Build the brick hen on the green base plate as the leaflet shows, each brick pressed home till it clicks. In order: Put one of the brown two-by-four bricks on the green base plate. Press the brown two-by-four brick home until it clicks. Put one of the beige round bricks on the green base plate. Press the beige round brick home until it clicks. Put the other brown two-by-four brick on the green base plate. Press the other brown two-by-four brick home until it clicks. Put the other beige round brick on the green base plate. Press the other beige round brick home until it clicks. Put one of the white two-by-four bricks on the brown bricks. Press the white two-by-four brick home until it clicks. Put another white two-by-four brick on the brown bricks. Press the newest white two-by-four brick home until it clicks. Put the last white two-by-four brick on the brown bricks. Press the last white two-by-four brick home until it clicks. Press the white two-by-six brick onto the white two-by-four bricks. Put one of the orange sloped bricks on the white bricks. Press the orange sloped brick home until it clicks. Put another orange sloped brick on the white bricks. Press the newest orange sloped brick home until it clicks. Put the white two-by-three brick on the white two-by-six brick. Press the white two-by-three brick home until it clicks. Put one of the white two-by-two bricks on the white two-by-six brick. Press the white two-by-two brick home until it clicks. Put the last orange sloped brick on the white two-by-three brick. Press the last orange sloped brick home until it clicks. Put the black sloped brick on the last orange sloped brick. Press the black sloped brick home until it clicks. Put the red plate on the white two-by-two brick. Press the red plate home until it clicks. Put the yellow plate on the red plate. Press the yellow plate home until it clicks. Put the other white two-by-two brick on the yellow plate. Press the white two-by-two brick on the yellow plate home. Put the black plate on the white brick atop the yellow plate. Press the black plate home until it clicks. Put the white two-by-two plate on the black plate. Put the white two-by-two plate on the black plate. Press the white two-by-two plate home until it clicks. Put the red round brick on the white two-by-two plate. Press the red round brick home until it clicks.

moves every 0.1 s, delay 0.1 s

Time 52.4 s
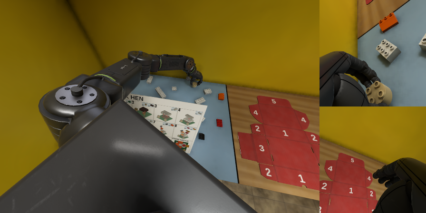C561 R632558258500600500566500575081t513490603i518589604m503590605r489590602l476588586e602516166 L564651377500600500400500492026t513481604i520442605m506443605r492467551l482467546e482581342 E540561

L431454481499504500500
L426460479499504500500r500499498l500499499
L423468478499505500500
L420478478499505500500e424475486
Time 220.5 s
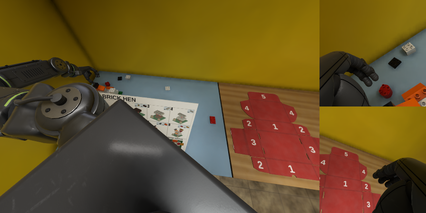C561 R633560258500600500566500575081t513490603i518589604m503590605r489590602l476588586e604517166 L407631370522598496486500401042t513488604i520433605m506434605r492466556l482467550e390554284 E540561

hold
L500503499t501500501
L496485500t501501501
L493468500
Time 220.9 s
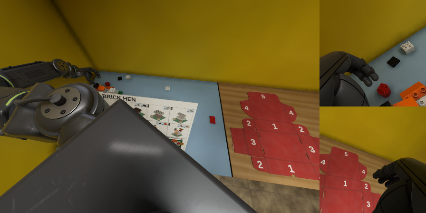C561 R633560258500600500566500575081t513490603i518589604m503590605r489590602l476588586e603517167 L407632371522598496485499401041t512487604i520433605m506434605r492466556l482467550e390554285 E540561

L493466491
L497477482
L500490481
hold
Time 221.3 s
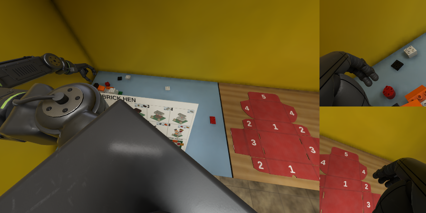C561 R633560258500600500566500575081t513490603i518589604m503590605r489590602l476588586e604517166 L405624368521598496486500401042t513488605i520433605m506433605r492466556l482467550e390551279 E540561

hold
hold
hold
hold
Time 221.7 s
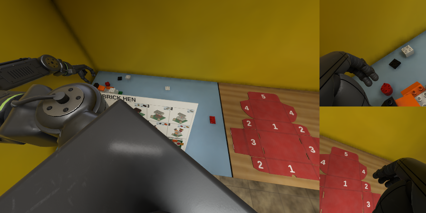C561 R633560258500600500566500575081t513490603i518589604m503590605r489590602l476588586e604517166 L405623366522598497486500401042t513488605i520433605m506433605r492466556l482467550e390550277 E540561

hold
Lt500502500i499497501m499504499
Lt500509501i497489501m499517490
Lt500517500i495482500m499528474
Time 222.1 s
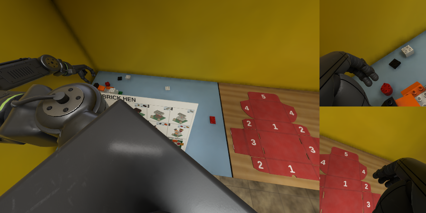C561 R633560258500600500566500575081t513490603i518589604m503590605r489590602l476588586e604517166 L405623366522598497486500401043t513489605i520431606m505436604r492466556l482467550e390550277 E540561

Lt500519499i495482498m500524466
Lt500514497i495489497m501513472
Lt500507498m501501485
Lm500501492
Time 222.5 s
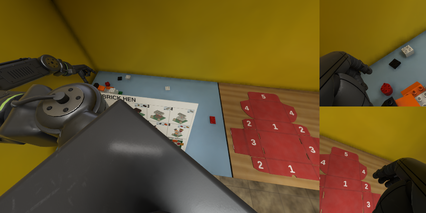C561 R633560258500600500566500575081t513490603i518589604m503590605r489590602l476588586e604517166 L405623366522598497486500401059t513510603i513413605m505464569r492466556l482467550e390550277 E540561

Lm500500495
Lt500498501i500501500
L518500501501508501500t500492501i500506498
L544501504501520502500t500489498i500511491
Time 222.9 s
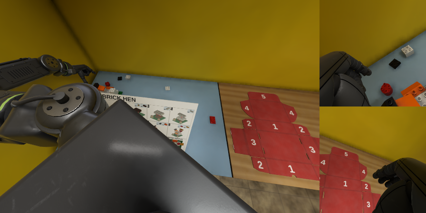C561 R633560258500600500566500575081t513490603i518589604m503590605r489590602l476588586e604517166 L405623366522598497486500401058t513510603i513416605m505463563r492466556l482467550e390550277 E540561

L568502506501530503500t500487492i500510489
L580503507501536503500t500489487i500509488
L585504507501537503500t500491489i500502494
L586504505501536502500t499496494i500503497
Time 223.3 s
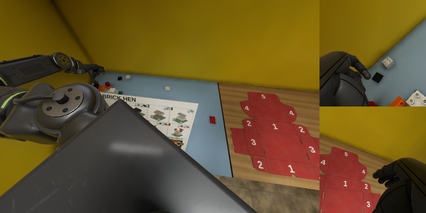C561 R633560258500600500566500575081t513490603i518589604m503590605r489590602l476588586e604517166 L422624367518598493461500408036t513495597i513429595m505463562r492466556l482467550e390551284 E540561

L586505502502533502500t500499499i500500499
L586506499502529501500t500498501i501504499m500500499r500500499
L586508496502525501500t500499499i500501499m500500501r500501500
L586510493502521501500t500498498i500502499m500501500
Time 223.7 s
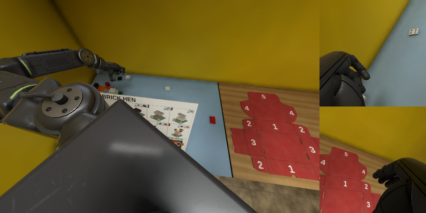C561 R633560258500600500566500575081t513490603i518589604m503590605r489590602l476588586e604517166 L452626368510599488428500431029t513490592i513433592m505463562r492466555l482467550e395552303 E540561

L585512491502517501500t500500499i500499500m500500501
L585513488502513500500
L584514485501509500500t500501500r500499500
L583514483501507500500
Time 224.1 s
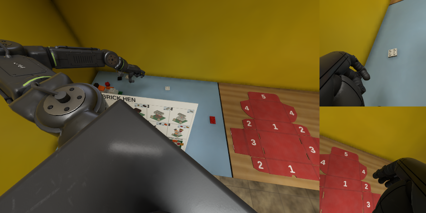C561 R633560258500600500566500575081t513490603i518589604m503590605r489590602l476588586e603517166 L478631365507599488416499445029t513489591i513432591m505463563r492467556l482467550e405553320 E540561

L583515481501505500500
L582516481502503500500e557511551
L582516480502503500500e562513547
L582516479502504500500e566516542
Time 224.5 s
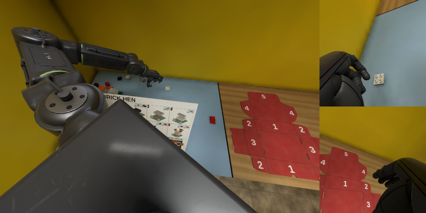C561 R633560258500600500566500575081t513490603i518589604m503590605r489590602l476588586e603517166 L501635360505599488413499450029t513490591i513432591m505463563r492466556l482467550e417555332 E540561

L581516477502505500500e569518536
L580516474502506500500
L579516470503509500500
L577516467503511500500
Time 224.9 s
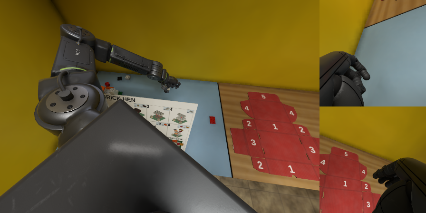C561 R633560258500600500566500575081t513490603i518589604m503590605r489590602l476588586e603517166 L530642352504599490410499456029t513490591i513432591m505463563r492466556l482467550e444562346 E540561

L575516463503514500500
L573517460503517500500e576519504
L571516456504520500500e578514499
L569516452504523500500
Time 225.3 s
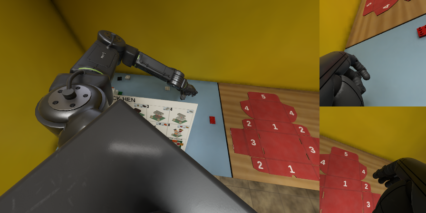C561 R633560258500600500566500575081t513490603i518589604m503590605r489590602l476588586e603517166 L550646342502600492405499468029t513490591i513432591m505463563r492466556l482467550e461568348 E540561

L567515450505525500500
L565515449505526500500
L559514452504524500500
L551511458504521500500e566498475
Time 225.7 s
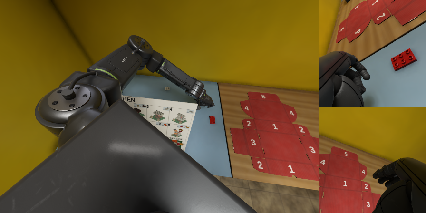C561 R633560258500600500566500575081t513490603i518589604m503590605r489590602l476588586e603517166 L572652327500600496400500493029t513490591i513432591m505463563r492466556l482467550e485571345 E540561

L536507471503515499500
L520503484
hold
L501500498
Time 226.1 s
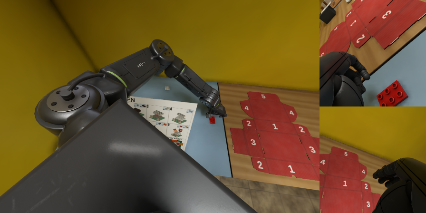C561 R632560258500600500566500575081t513490603i518589604m503590605r489590602l476588586e602517166 L585655316500600500401500513029t513490591i513432591m505463563r492466556l482467550e502570339 E540561

hold
L499500499500500500500
hold
hold
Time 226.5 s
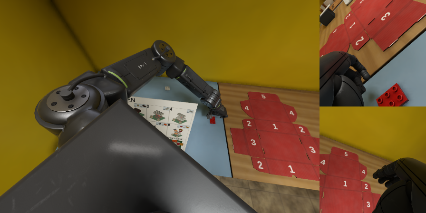C561 R633560258500600500566500575081t513490603i518589604m503590605r489590602l476588586e603517166 L586655315500600500401500514029t513490591i513432591m505463563r492466556l482467550e503570338 E540561

L497509500
L496519500
L496526499
L496527499
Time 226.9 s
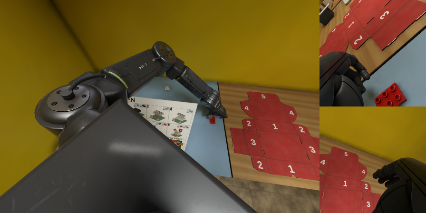C561 R633560258500600500566500575081t513490603i518589604m503590605r489590602l476588586e603517166 L586657315500600500401500514029t513490591i513432591m505463563r492466556l482467550e503572338 E540561

L497522499
L498516499
L498509499
hold
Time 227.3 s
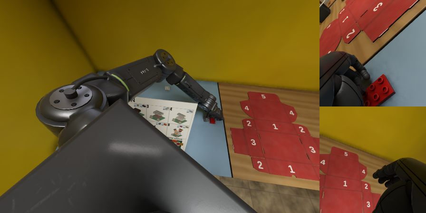C561 R633560258500600500566500575081t513490603i518589604m503590605r489590602l476588586e603517166 L585665315500600500401500514029t513490591i513432591m505463563r492466556l482467550e504577335 E540561

hold
L499500500
hold
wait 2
L499501500
